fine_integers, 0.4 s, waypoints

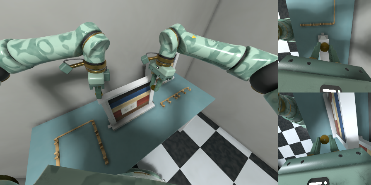R 475 -26 309, -13 18 -98, 80 59 0, 27. L 391 217 324, -9 20 -97, 91 41 0, 27. Base. Camera 141 9 625, 67 8 -74, 12 -99 0
47547,-2567,30907,-13244,-26241,-1460,2721,39067,21668,32443,-16009,-24731,-1805,2719,0,0,0

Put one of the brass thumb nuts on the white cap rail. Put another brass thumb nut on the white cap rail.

55900,-2885,35478,-15173,-25238,-1728,1986,39045,21719,32491,-16137,-24698,-1862,2034,1,5,-3
